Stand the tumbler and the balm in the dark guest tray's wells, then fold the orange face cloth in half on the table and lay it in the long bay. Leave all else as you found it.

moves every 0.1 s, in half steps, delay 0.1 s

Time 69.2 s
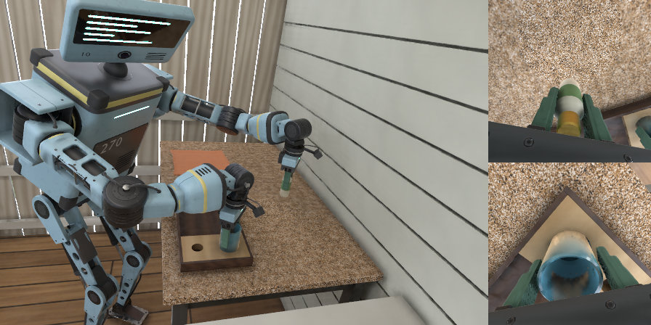C525 R509660445500600500466500406080e443607404 L555635494500600500465500406032e498595544

hold
hold
hold
hold
R500482500 L488500489
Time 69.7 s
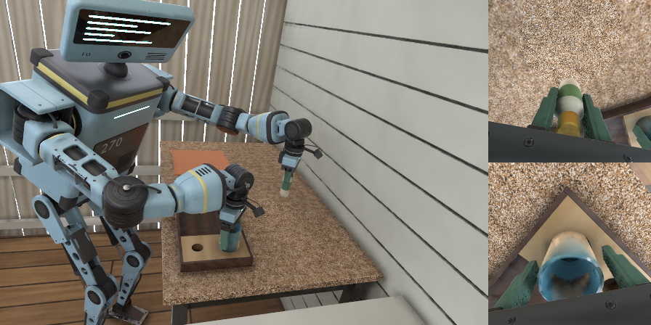C525 R509660445500600500466500406087e443607404 L555635494500600500465500406032e498595544

R500462500 L472498478
R500432500 L449496458
R497412495e508454488 L431496442
R481420470 L422496434e495508488
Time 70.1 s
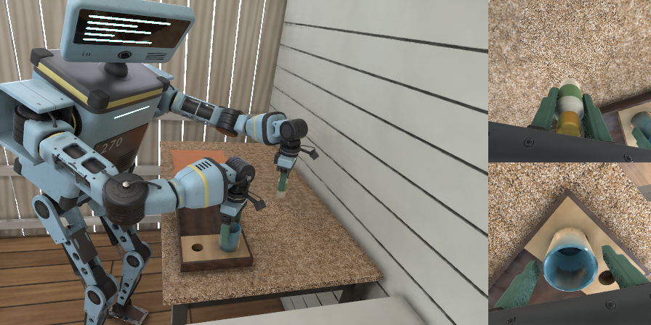C525 R509651445501600500466500406087e444604403 L549635489500600500465500406032e498598544

R464442444 L420496433e499490492
R451470422 L419494432e502478486
R445492412 L416496432e500474479
R443500407500502503500 L417494430e495480469
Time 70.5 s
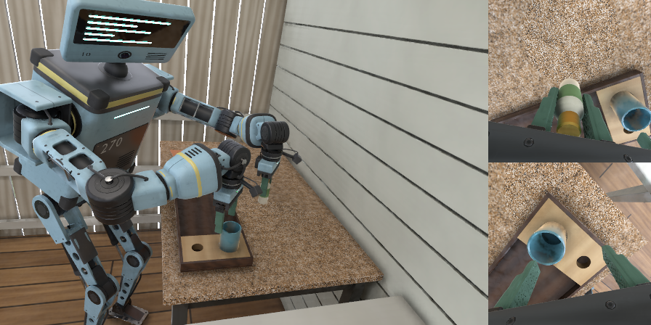C525 R502638434501600500466500406087e438598392 L531634474501600500465500406032e497597541

R441502409 L419494432e492480461
R441502406 L419496432e487484454
R443500407 L419492432e482492447
R441502409 L416496432e476500442
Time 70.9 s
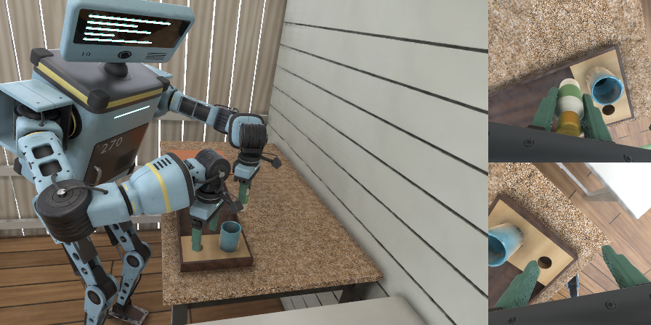C525 R489638413500600500465500406087e423598377 L513632459500600500465500406032e495593533

R443500407 L419496432e473498439
R443498410 L420496433e472486441
R446502416 L426504438e472482447
R460498436 L450524457e478498465
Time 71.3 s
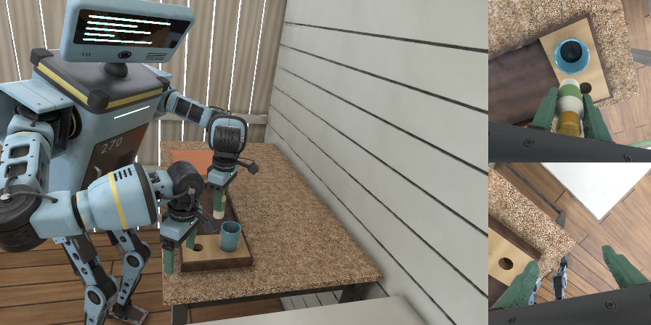C525 R476638393500600500465500406087e405597367 L495632444500600500465500406032e490592520

R475500459 L474550478e486522483
R489500482 L492564493e493534496
L500566500e495534503
L500556500e496528505
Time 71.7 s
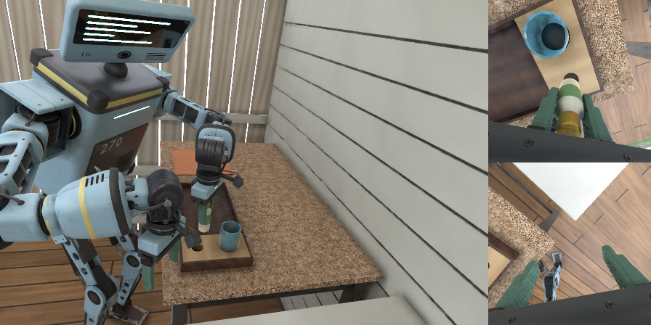C525 R470638383500600500465500406087e396595363 L487641438500600500465500406032e486595515

L500540500
L500522500
hold
R500500500
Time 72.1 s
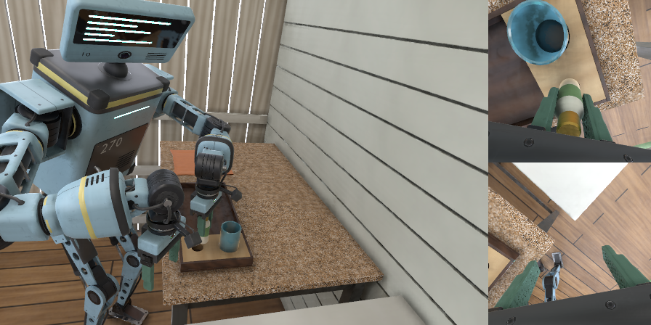C525 R470638383500600500465500406087e396595363 L487650438500600500465500406032e485599515

hold
L499500502
L492506501
L486514498
L481520497
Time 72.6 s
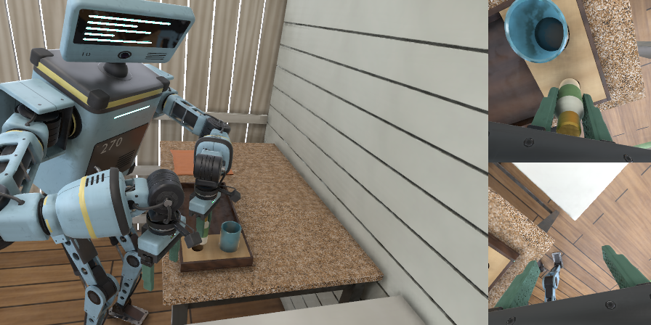C525 R470638383500600500465500406087e396595363 L486651438500600500465500406032e485600515

L483522498
L490524499
L497526500
L500528500
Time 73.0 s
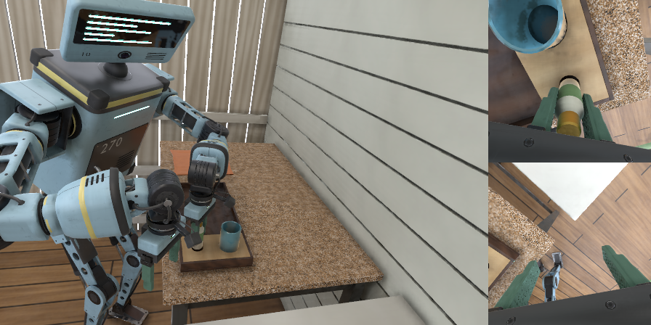C525 R470638383500600500465500406087e396595363 L483657437500600500465500406032e484603515

L500526500
L500524500
L500520500
L500512500
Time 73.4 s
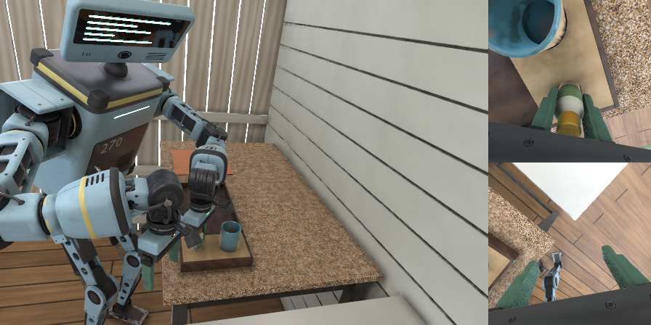C525 R470638383500600500465500406087e396595363 L483662437500600500465500406032e483606515

hold
hold
L500502500500500500523
L500500500
hold
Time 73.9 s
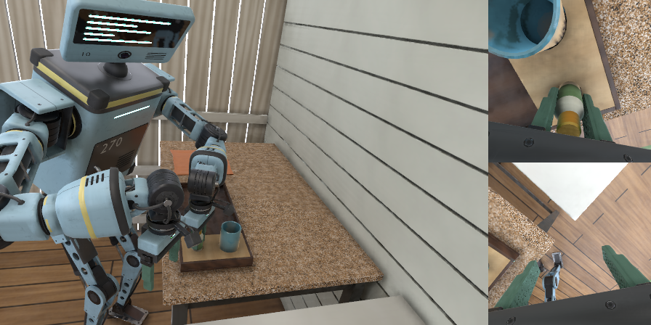C525 R470638383500600500465500406087e396595363 L483663437500600500465500406034e483607515

hold
hold
hold
hold
L500486500
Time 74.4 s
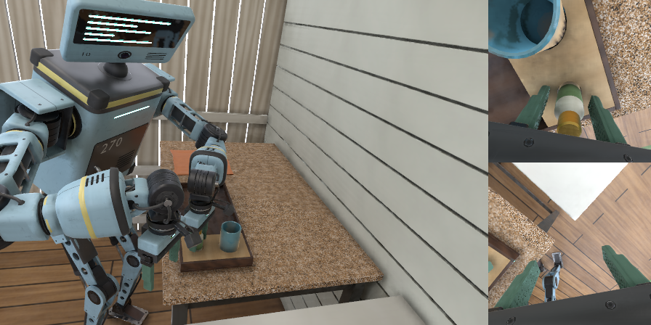C525 R470638383500600500465500406087e396595363 L483663437500600500465500406055e483607515

L500470500
L500446500
L500426500e513458498
L500416500
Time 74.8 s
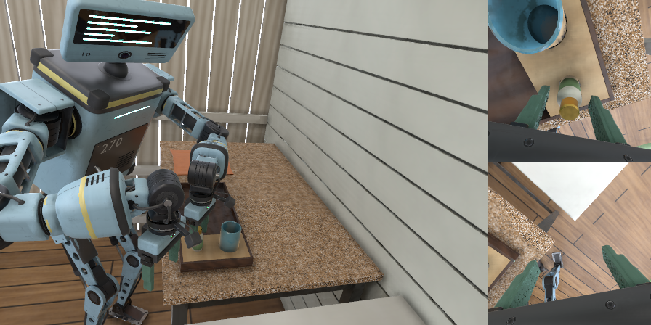C525 R470638383500600500465500406087e396595363 L483654437500600500465500406055e484604515

L500420500
L500440500
L500462500
L500482500
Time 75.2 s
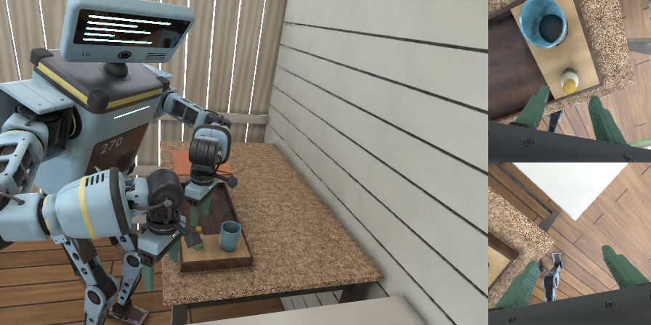C525 R470638383500600500465500406087e396595363 L483639437500600500465500406055e486595514

hold
hold
hold
B499501506
B498503518
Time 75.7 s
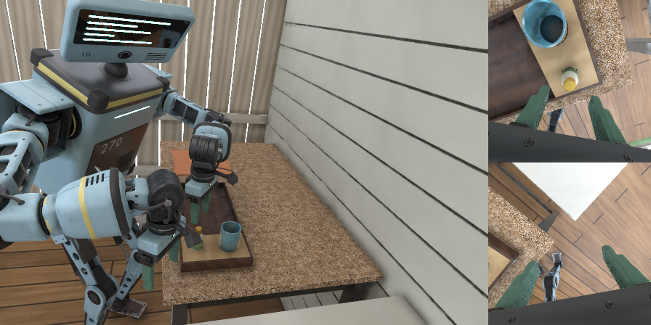C525 R470638383500600500465500406087e396595363 L483637438500600500465500406055e486594514

B497506531
L502500501 B496508542
B495510552
B495512561
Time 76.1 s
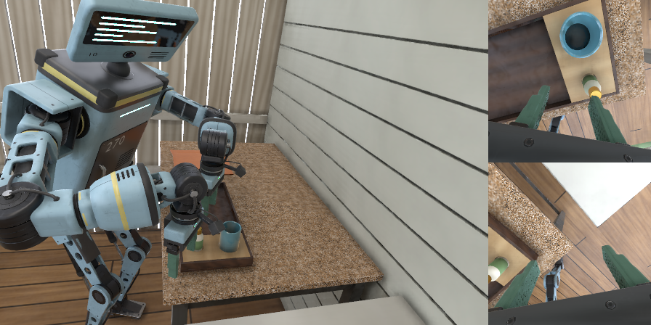C525 R482638396500600500475500403087e408595367 L490637451500600500475500403055e484594525

B494513567
B493513572
B492513574
B492514575
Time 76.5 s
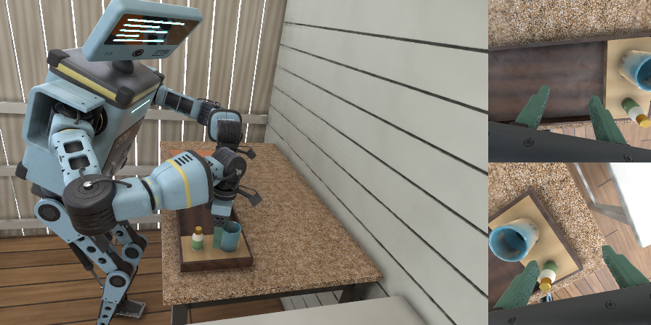C525 R502638425500600500496500400087e435595382 L498637482500600500496500400055e477594551

B493514573
B493513570
B494511564
B495510556
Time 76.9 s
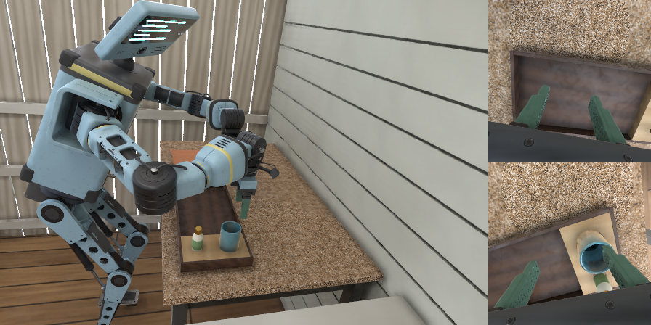C525 R516638461500600499518499402087e460595403 L499637514500600500518500402055e464594578

B495509546
B496507536
B498504524
B499502512
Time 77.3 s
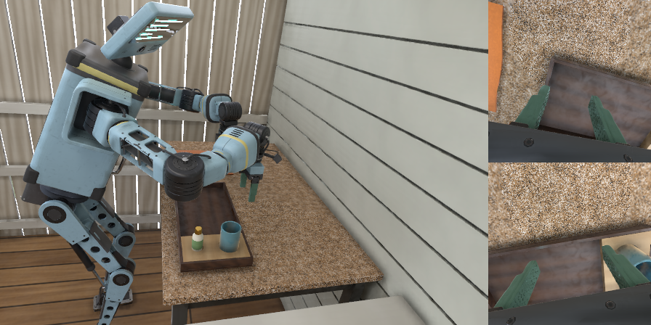C525 R520638482500600499531499405087e474595420 L496637533500600500531500405055e451594594

hold
hold
hold
hold
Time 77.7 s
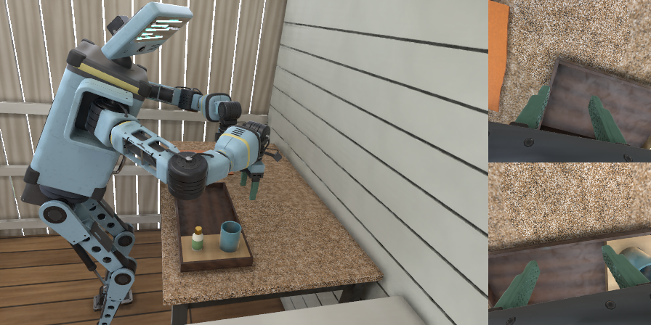C525 R520638484500600500532500405087e476595422 L496637534500600500532500405055e449594596

R491502511500494500460 L492502512500506500491
R480506523500488500460 L482506527500512500500
R464510541500480500467 L469512550500522500500
R450512554500474500500 L459514568500530500500
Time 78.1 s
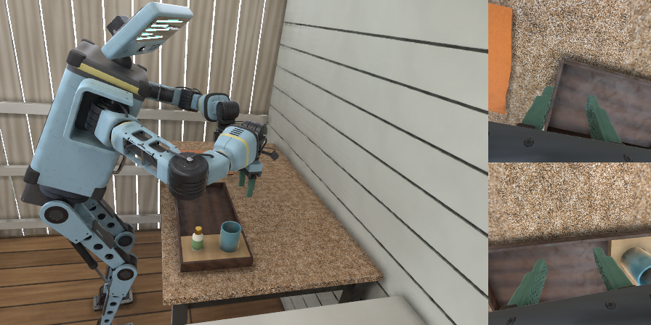C525 R517639487500600500538500407057e476596423 L493638539500600500525500403046e449595599

R443514562500470500500 L453516575500534500500
R442516566500466500500 L450518578500536503500
R441518565500466500500 L450518578500538503500e465510586
R441516565500466503500 L450518578502538501500e459506584
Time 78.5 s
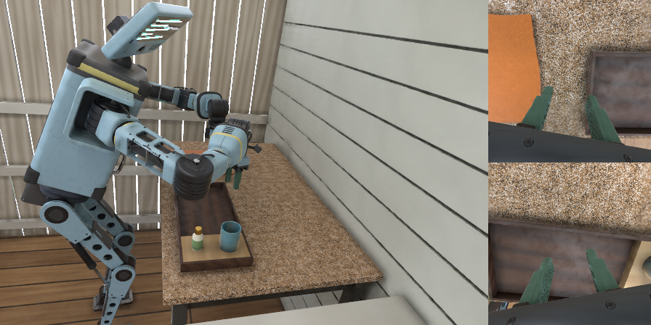C525 R505642501501600500559499419046e479599429 L483642556500600500499500400046e443600618

R439516566500466503500 L450516578502536501500e453506581
R441516568500466500500 L450516578499536502500
R441516568500466500500e518514556 L450518578499536502500
R439516566500466500500e517512560 L451518577502536501500
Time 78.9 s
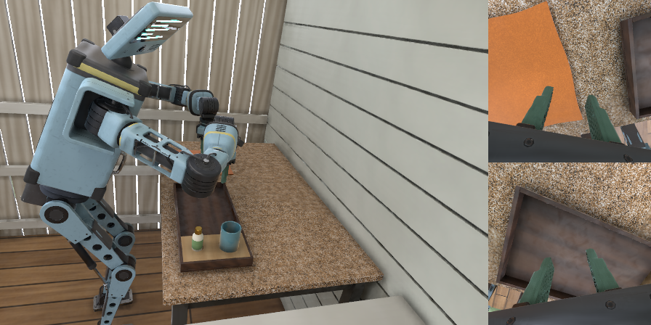C525 R491646516500600499578499437046e483603439 L472646573501600499471500404046e433601636

R439516566502468501500e516514564 L451518577502536501500
R439516566502468501500 L448518577502536501500
R441514568500466500500 L448516577502536501500
R439516566500466500500 L447516576500536500500
